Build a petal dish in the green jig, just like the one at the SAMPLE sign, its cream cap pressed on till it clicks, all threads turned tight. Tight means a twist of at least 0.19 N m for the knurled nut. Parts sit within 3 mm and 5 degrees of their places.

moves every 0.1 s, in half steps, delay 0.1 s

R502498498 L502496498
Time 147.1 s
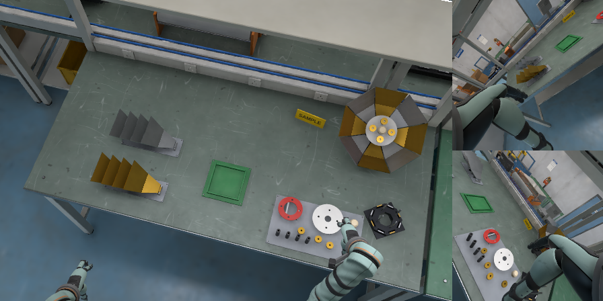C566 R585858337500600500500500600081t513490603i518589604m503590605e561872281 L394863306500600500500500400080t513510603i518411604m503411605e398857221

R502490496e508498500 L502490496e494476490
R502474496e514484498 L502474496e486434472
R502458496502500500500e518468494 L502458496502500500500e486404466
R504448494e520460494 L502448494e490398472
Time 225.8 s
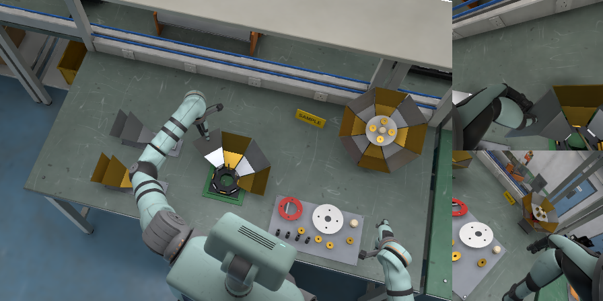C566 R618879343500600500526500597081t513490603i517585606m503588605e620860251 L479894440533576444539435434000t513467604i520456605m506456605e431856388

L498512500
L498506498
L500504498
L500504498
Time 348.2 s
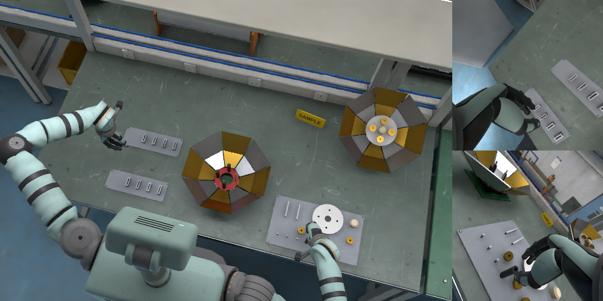C566 R569907352499600500499500600024t513521604i518558605m503558606e574851256 L407875423557580483581441494016t513475605i520446605m506446606e355792381

hold
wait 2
R496498500
hold
hold
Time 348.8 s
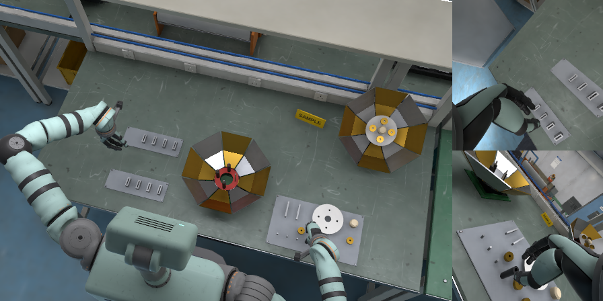C566 R568907352499600500500500600024t513521604i518558605m503558606e574851256 L407875423557580483581441494016t513475605i520446605m506446606e355792381

R500498498
hold
R500500498t500501500i500499500m500499500
R500514498500500498500
R500528498
R498532498e484526502
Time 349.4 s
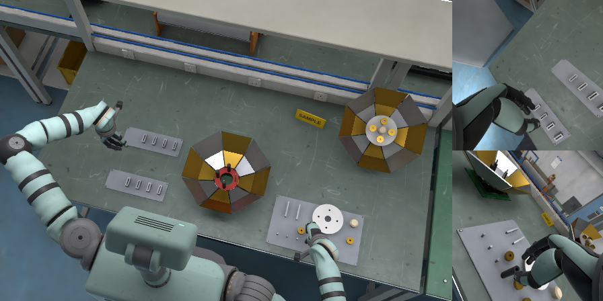C566 R568909352500600500500500600023t513521604i518557605m503557606e573852257 L407875423557580483581441494016t513475605i520446605m506446606e355792381

R500532498e484526504
R498524498
R498514498
R500506498
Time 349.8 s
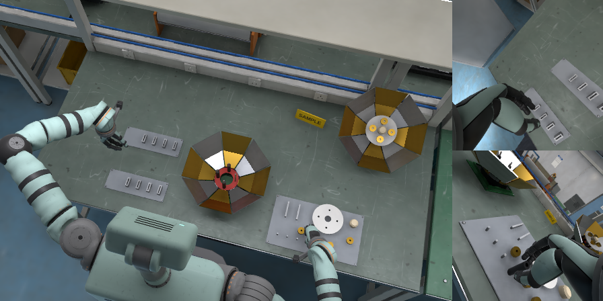C566 R568916352500600500499500600023t513522604i518557605m503557606e571857257 L407875423557580483581441494016t513475605i520446605m506446606e355792381

R500500498
hold
Rt500502500i500497500m500496500
Rt500505500i500495500m500494500
Ri500495500m500494500
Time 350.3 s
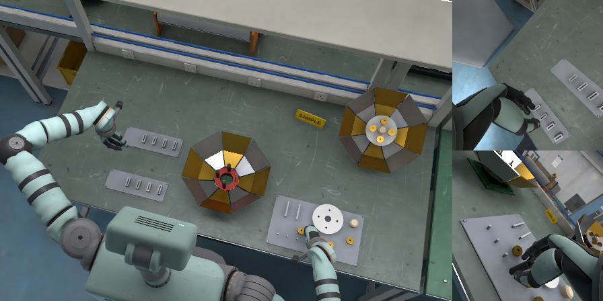C566 R568917352500600500499500600022t513522604i518556605m503556606e570857257 L407875423557580483581441494016t513475605i520446605m506446606e355792381

Rt500504500i500495500m500494499
Rt500504500i500495500m500494499
Rt500504500i500494500m500494500
Rt500502500i500494500m500495500
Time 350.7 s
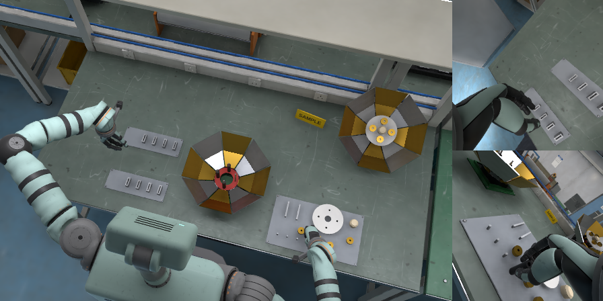C566 R568917352500600500500500600010t513527604i518550606m503549605e570857257 L407875423557580483581441494016t513475605i520446605m506446606e355792381

Ri500498499m500500499
Rt500506498i500497498m501499498
Rt501510497i500496498
Rt500508497i500497498
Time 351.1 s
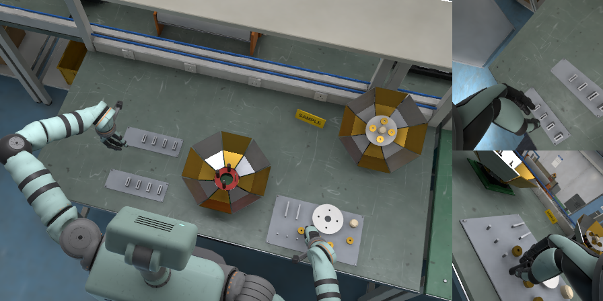C566 R568917352500600500499500600008t513527605i518548605m503547605e570857257 L407876423557580483581441494016t513475605i520446605m506446606e355792381

Rt500505498i499497499
Rt500504499m500497499
hold
hold
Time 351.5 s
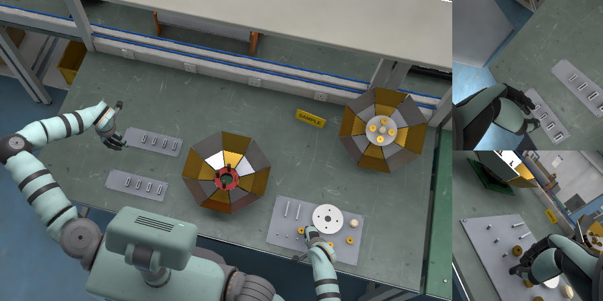C566 R568917352500600500500500600007t513529604i518548605m504548605e570857257 L407875423557580483581441494016t513475605i520446605m506446606e355792381

R500488498
R498478498
R494466502
R488452508500498500500
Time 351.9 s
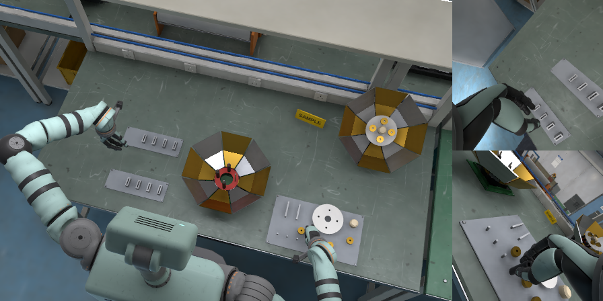C566 R568915352500600500500500600007t513528604i517548605m504547605e571856257 L407875423557580483581441494016t513475605i520446605m506446606e355792381

R468442526500494500500
R445436547500492500500
R435434555500490500500
R433434555500488500500t500507498i500496499
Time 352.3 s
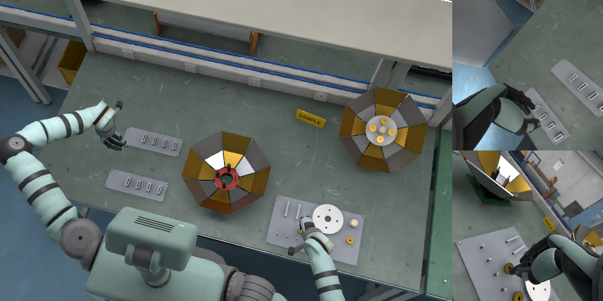C566 R561903358501600500496500600007t513528604i517548605m504547605e575854263 L407875423557580483581441494016t513475605i520446605m506446606e355792381

R433436555500490502500e515510584
R433438555500490502500t500508497i500495498e511510592
R431446557500488502500t500507498e505510600
R429458561500488500500e493516604
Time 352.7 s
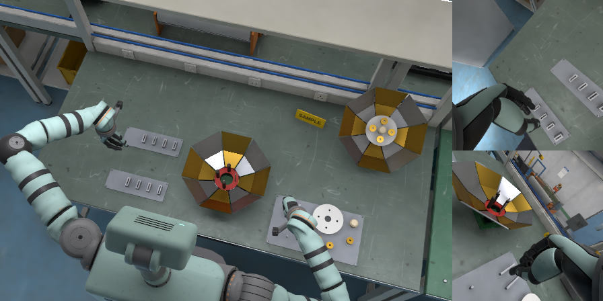C566 R546890371501600500488500599006t513529604i518548605m504547605e579856281 L407875423557580483581441494016t513475605i520446605m506446606e355792381

R425474565502488500500
R421486565502488502500
R419492565500486502500
R419496567500486502500
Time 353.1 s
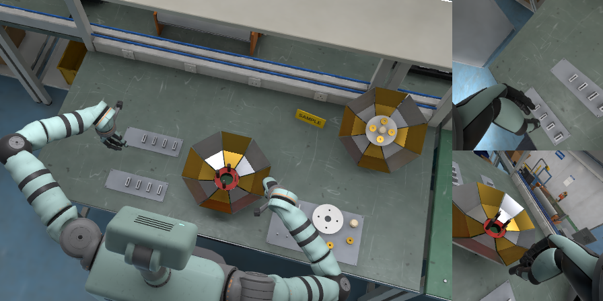C566 R530884386501600500479500598006t513529604i518547605m504547605e575860304 L407876423557580483581441494016t513475605i520446605m506446606e355792381

R419498567502488502500
R421498565502488500500e439514583
R431506557502488500500
R447518543502492502500
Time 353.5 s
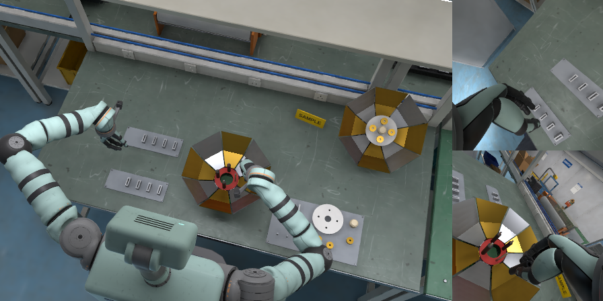C566 R512884401501600499469501595006t513529604i518547605m504547605e564863325 L406876423557580483581441494016t513475605i520446605m506446606e355792381

R472526522502496502500
R494528504
R502516498t500506498i500497499
R504504496t500505498i500498499m500498499
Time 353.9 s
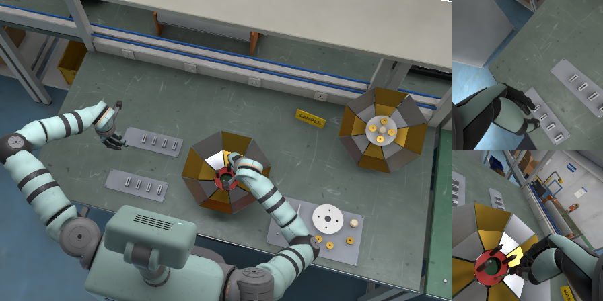C566 R504889408500600500465501594006t513529604i518547605m504547605e557865331 L406876424557580483581441494016t513475605i520446605m506446606e355792381

R502500496
Rt500505499
hold
hold
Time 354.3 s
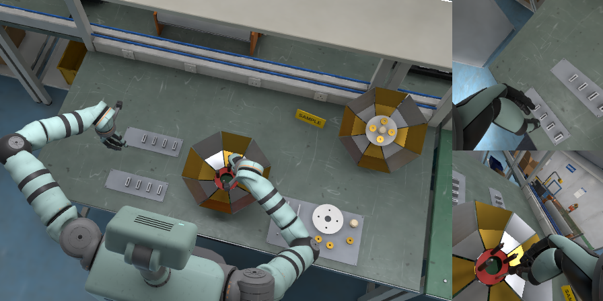C566 R504890407500600500465500594007t513529604i518548605m503548605e557865330 L406876423557580483581441494016t513475605i520446605m506446606e355792381

hold
R504496498
hold
hold
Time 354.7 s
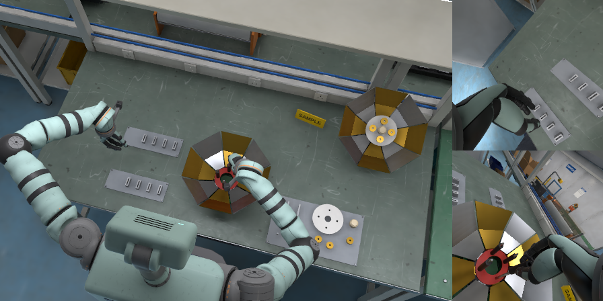C566 R504890407500600500465500594007t513529604i518548605m503548605e557865330 L406876423557580483581441494016t513475605i520446605m506446606e355792381

hold
R500502498500500496500
R500506498500500494500
R500510498
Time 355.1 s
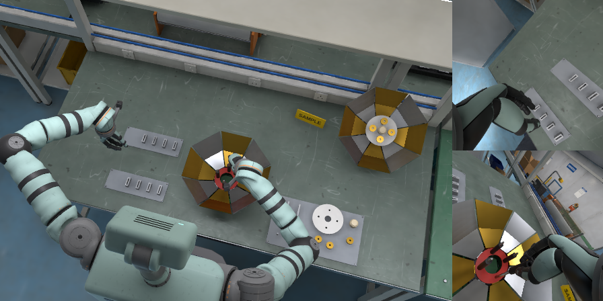C566 R504891408502600500465501594007t513529604i518548605m503548605e557865330 L406876423557580483581441494016t513475605i520446605m506446606e355792381

R500512496
R502508496
R502504498
hold
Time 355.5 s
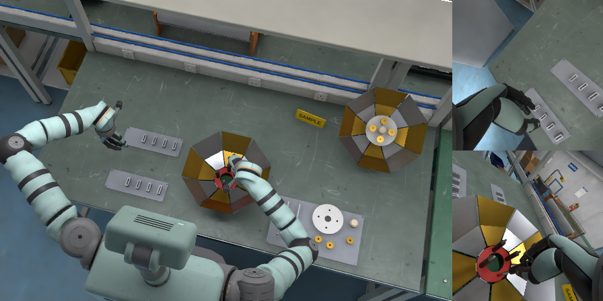C566 R505893407503600500465501594007t513529604i518548605m503548605e557866330 L406876423557580483581441494016t513475605i520446605m506446606e355792381

R500498498
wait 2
R500504498
R500516498
R502532496
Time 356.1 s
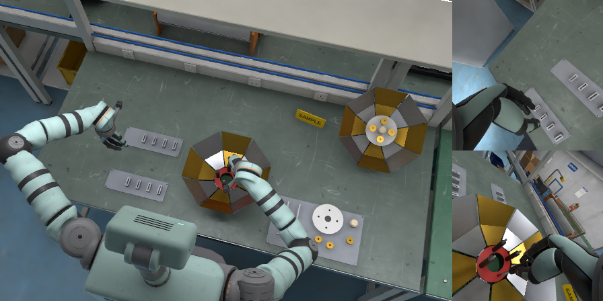C566 R504894408503600500465501594007t513529604i518548605m503548605e556867329 L406876423557580483581441494016t513475605i520446605m506446606e355792381

R502544496
R500550498500500498500
R500550498
R502534498500500500500
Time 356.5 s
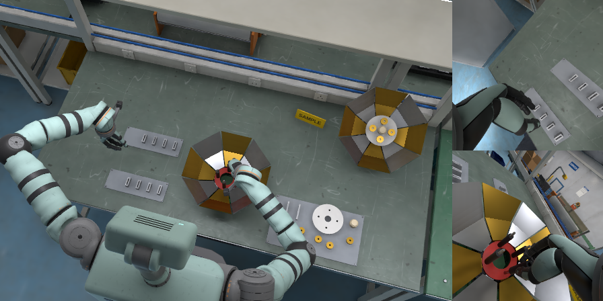C566 R504904407503600499465502594007t513529604i518548605m503548605e554870327 L406876423557580483581441494016t513475605i520446605m506446606e355792381

R502516498
R500506498
hold
hold
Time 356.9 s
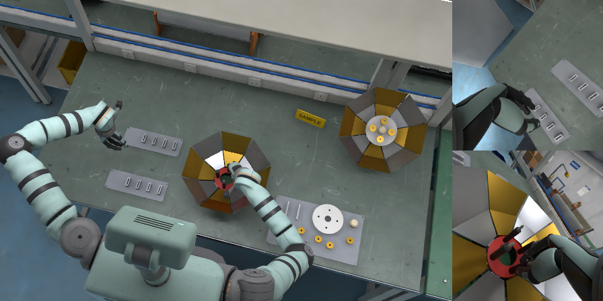C566 R504910408503600499465502594007t513529604i518548605m503547605e553871326 L406876423557580483581441494016t513475605i520446605m506446606e355792381

Rt500504499i500498500
Rt500501500i500499500m500499500
Rt500499500i500501500m500501500
Rt500499500m500502500
Rt500498500i500502500m500502500
Rt500497500i500503500m500503500
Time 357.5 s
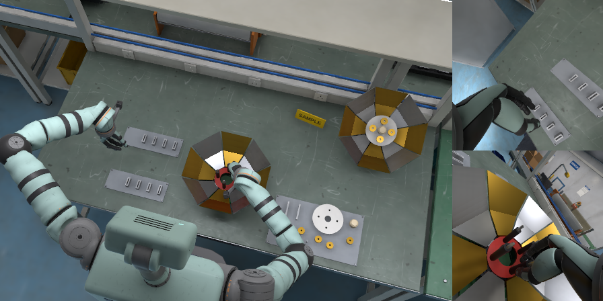C566 R504910408503600499465502594009t513527605i518549605m503548605e553871326 L406876423557580483581441494016t513475605i520446605m506446606e355792381

Rt500496500i500504500m500504500
Rt500498500i500504500m500505500
hold
hold
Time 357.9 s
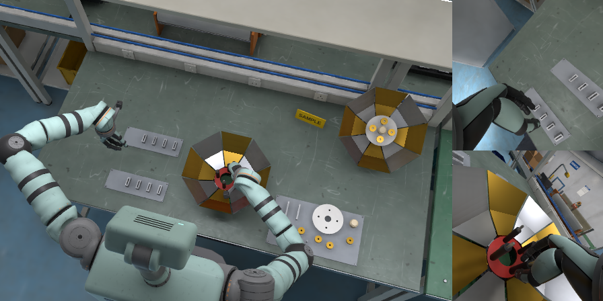C566 R504910408503600499465502594016t513524605i518553605m503553605e553871326 L406876423557580483581441494016t513475605i520446605m506446606e355792381

R502496498i500501500
R502486498
R500474498
R500456498t499499500
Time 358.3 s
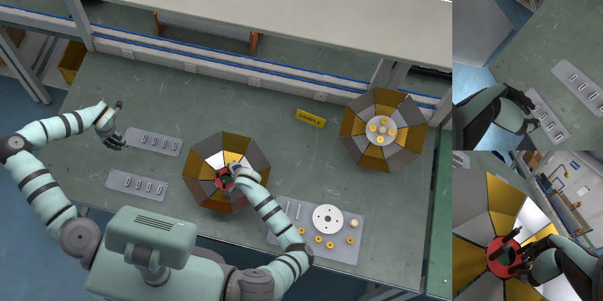C566 R505908408503600499465502594018t513524605i518555605m503555605e554871326 L406876423557580483581441494016t513475605i520446605m506446606e355792381

R502444498
R500452498
R500468496
R502484498
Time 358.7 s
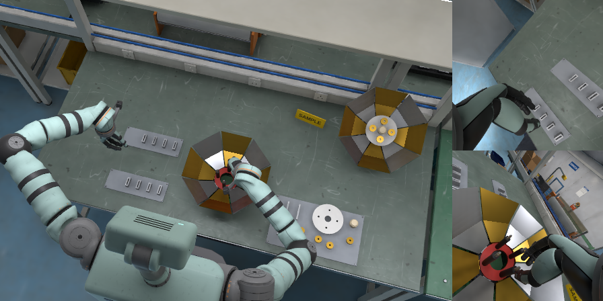C566 R504898408503600500465502594019t513523605i518555605m503555605e555868328 L406876423557580483581441494016t513475605i520446605m506446606e355792381

R500494498
hold
hold
R512476494t500498500i499503500m500503500
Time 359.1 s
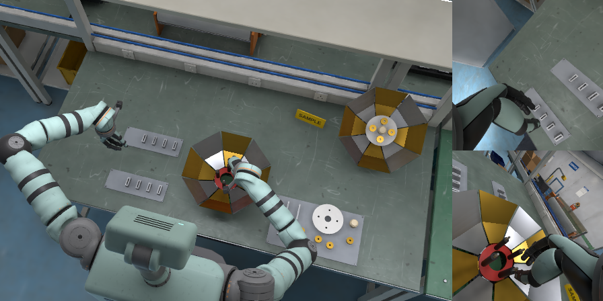C566 R504897408503600499465502594019t513523605i518555605m503555605e556868329 L406876423557580483581441494016t513475605i520446605m506446606e355792381

R526456490t500492500i499509500m500509500
R552460479500496502500t500487500i500514500m500514500
R578470471502492504500t500486500i500514500m500514500
R596482467502490504500e559480441
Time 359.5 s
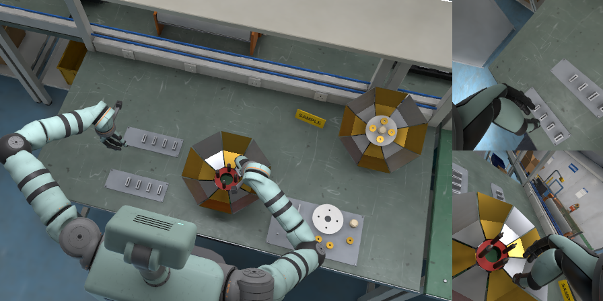C566 R513890405502600500463501593038t512515605i518565605m503565605e561864327 L406876424557580483581441494016t513475605i520446605m506446606e355792381

R603492463502488502500e555480433
R603498463502490502500e549476431
R600500465500492502500e541474435
R594510465500492502500e531480440
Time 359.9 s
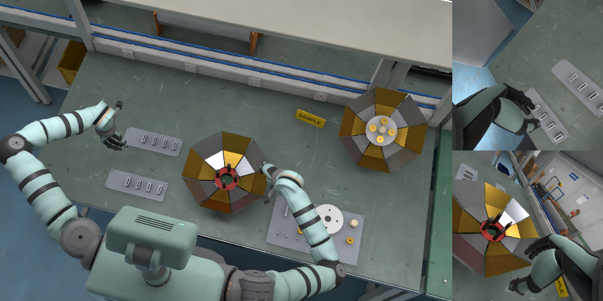C566 R535889397500600502456498590051t512508605i518571605m503571605e574859312 L407875423557580483581441494016t513475605i520446605m506446606e355792381

R588522467500494502500
R584532471500496502500
R580540473500496500500
R576546471
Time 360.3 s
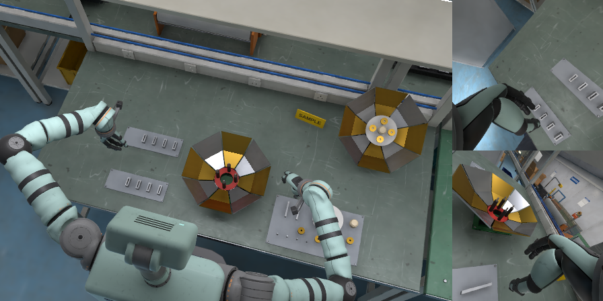C566 R555895390498600502452497588052t512507605i518571605m503571605e579856299 L406875423557580483581441494016t513475605i520446605m506446606e355792381

R574548471
R574548473502498500500
R574548473e490516486
R570544473500498498500e490516494
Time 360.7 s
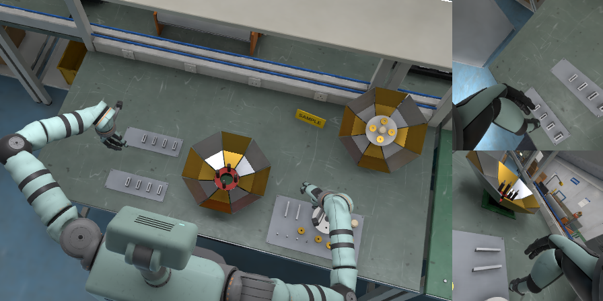C566 R572906384498600503450496587052t512507605i518571605m503571605e579857292 L407875423557580483581441494016t513475605i520446605m506446606e355792381

R560538477
R544526483
R526516488
R510506494500500500500
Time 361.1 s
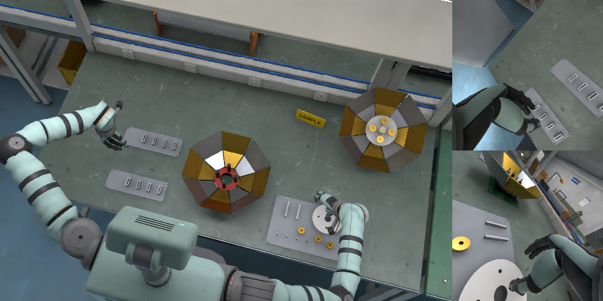C566 R584914380498600503450496586052t512507605i518571605m503571605e577859291 L407875423557580483581441494016t513475605i520446605m506446606e355792381

hold
hold
hold
R500496498
R500506498
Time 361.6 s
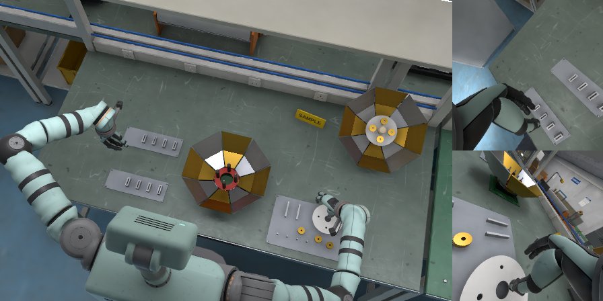C566 R585915380498600503450496586052t512507605i518571605m503571605e577860291 L407875423557580483581441494016t513475605i520446605m506446606e355792381

R498524498500500498500
R498532500
R498528500
R500520498
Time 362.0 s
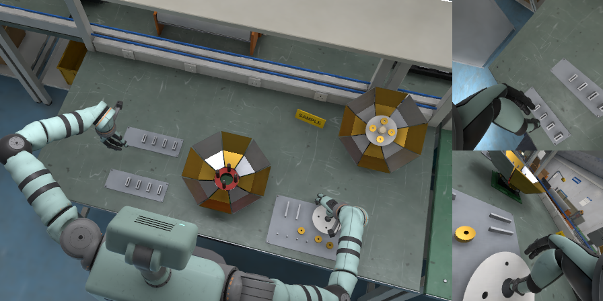C566 R585921380498600503450497586052t512507605i518571605m503571605e576862293 L407875423557580483581441494016t513475605i520446605m506446606e355792381

R500510498
R498504498
hold
hold
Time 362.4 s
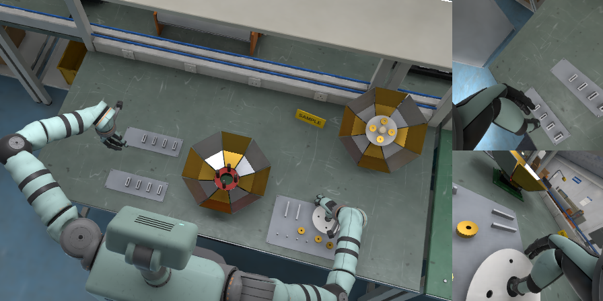C566 R585923380499600503450497586052t512507605i518571605m503571605e574863294 L407875423557580483581441494016t513475605i520446605m506446606e355792381

Rt500503500i500497500m500497500
Rt500505500i500495500m500495500
Rt500505500i500495500
Rt500505500i500495500m500495500
Rt500504500i500495500m500495500
Rt500504500i500495500m500495500
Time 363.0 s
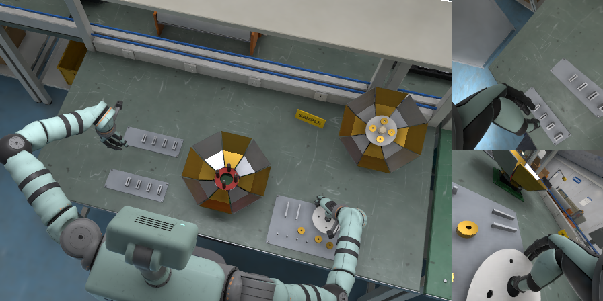C566 R585923380499600503450497586041t512512605i518566605m503565605e574863293 L407875423557580483581441494016t513475605i520446605m506446606e355792381

Rt500501500i500499500m501500500
Rt501506499i500498499m500500499
Rt501511498i500495499m500499499
Rt501512498i500494499m500497499
Ri500492499m500496499
Rm500495499
